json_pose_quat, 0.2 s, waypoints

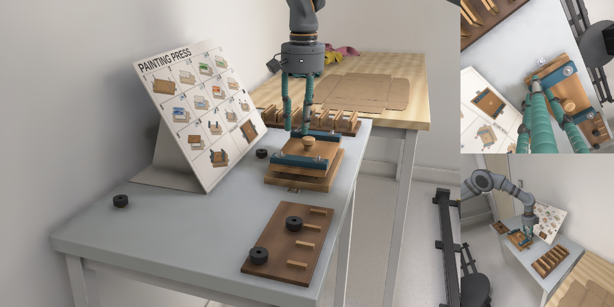R 602 -292 73, 0 0 -100, -99 -16 0, 41. Base. Camera 386 721 416, 34 -86 -37, -93 -36 -2
{"arm": {"position": [0.602, -0.292, 0.073], "rotation": [0.000, -0.760, 0.649, -0.001], "gripper": 0.041}, "base": [0.000, 0.000, 0.000]}

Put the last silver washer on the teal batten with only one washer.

{"arm": {"position": [0.604, -0.291, 0.088], "rotation": [0.003, -0.762, 0.647, -0.001], "gripper": 0.042}}
